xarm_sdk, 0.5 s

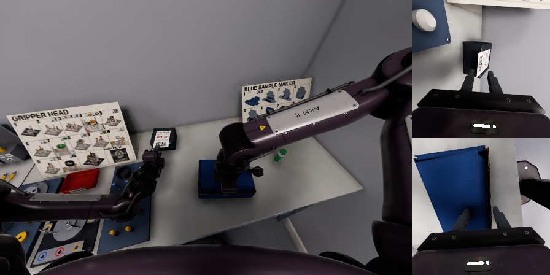R 342 -69 106, 7 0 -100, -100 -1 -7, 54. L 503 223 104, 92 7 -38, 37 3 93, 30. Base. Head 0 49. Camera 133 1 626, 66 0 -75, 0 -100 0
right.set_servo_cartesian([342.3, -68.8, 105.6, -175.9, -0.2, -89.2])
right.set_gripper_position(420)
left.set_servo_cartesian([503.5, 223.1, 103.5, 112.1, -0.1, 94.2])
left.set_gripper_position(231)
base.move(0.0, 0.0, 0.0)
head.move(0.0, 48.8)

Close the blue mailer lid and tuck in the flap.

right.set_servo_cartesian([339.4, -69.1, 75.3, -170.1, -0.4, -89.2])
right.set_gripper_position(290)
left.set_servo_cartesian([503.9, 223.3, 103.6, 112.1, -0.1, 94.2])
head.move(0.0, 48.7)
